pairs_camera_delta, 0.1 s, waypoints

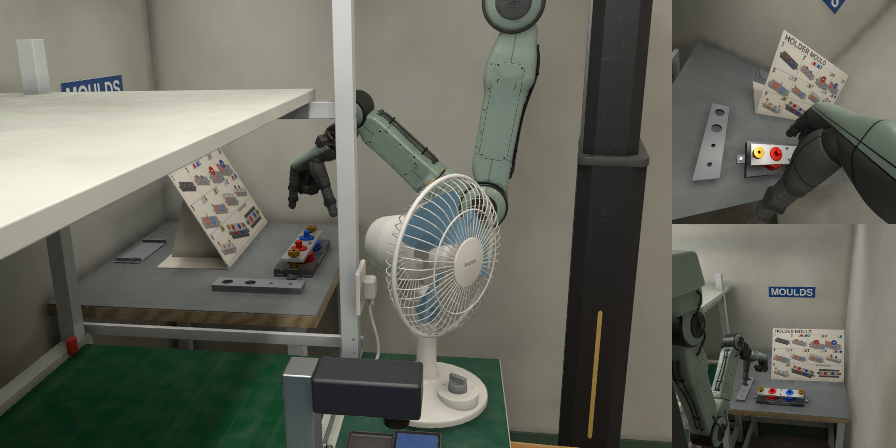R -58 -42 1593, 3 96 27, -75 -16 65, 80, tips 19 -13 147, 19 120 150, 8 52 90, -13 49 80. Base. Camera 1371, -3 -96 -27

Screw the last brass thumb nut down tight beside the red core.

done
